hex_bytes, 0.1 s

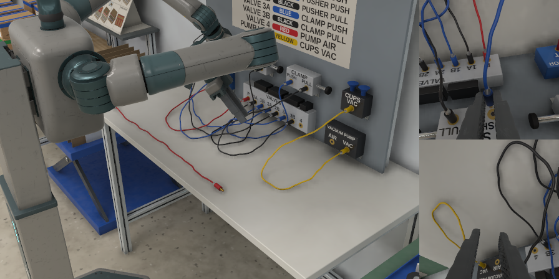R 84 816 1514, 56 82 -12, 21 -1 98, 30. L 80 757 1828, 46 82 34, -59 0 80, 14. Base. Camera 979, -2 51 86, 100 3 0

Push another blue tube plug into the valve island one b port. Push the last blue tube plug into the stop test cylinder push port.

800800800800800800C4D7CE80682080A81A7FFFF5800800800
